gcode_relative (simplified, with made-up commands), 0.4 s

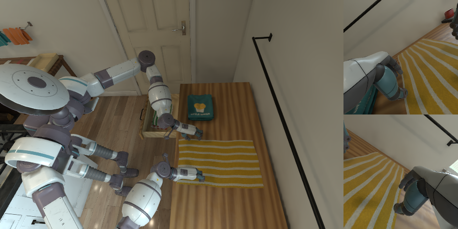R 751 -137 851, 26 1 -97, 97 0 26, 55, tips 21 20 153, 30 96 155, 6 96 154. L 751 124 853, 28 0 -96, -96 0 -28, 52, tips 21 -22 153, 30 -94 155, 5 -94 154. Base. Camera 764 -411 1886, -14 57 -81, 99 8 -12

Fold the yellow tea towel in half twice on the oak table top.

T1 G91 G1 X-56.5 Y-1.9 Z-12.8 A-0.1 B-2.7 C0.0 S56.5
T1 M100 (thumb) -0.1 -1.0 0.0
T1 M100 (middle) 0.0 1.3 0.0
T2 G91 G1 X-57.0 Y2.6 Z-13.2 A0.0 B-3.1 C0.0 S53.5
T2 M100 (middle) 0.0 -0.9 0.0
